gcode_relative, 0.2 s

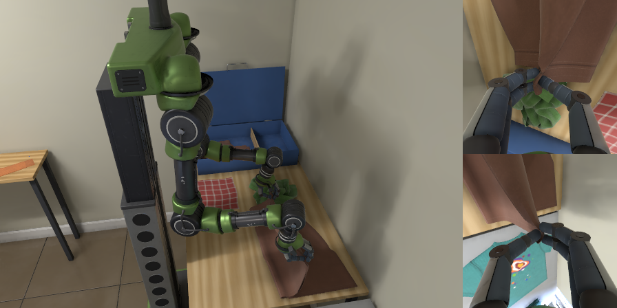R 443 -312 995, 54 0 -84, 84 0 54, 0, tips 0 -7 142, 12 7 144, -12 9 145. L 444 118 887, 31 0 -95, -95 0 -31, 0, tips 0 6 141, 12 -9 145, -12 -8 145. Base. Camera 91 -974 1963, 12 80 -59, 99 -16 -1

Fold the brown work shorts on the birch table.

T1 G91 G1 X-0.4 Y0.1 Z0.2
T2 G91 G1 X-0.3 Y0.1 Z0.1
M100 (base) 15.5 0.2 0.0
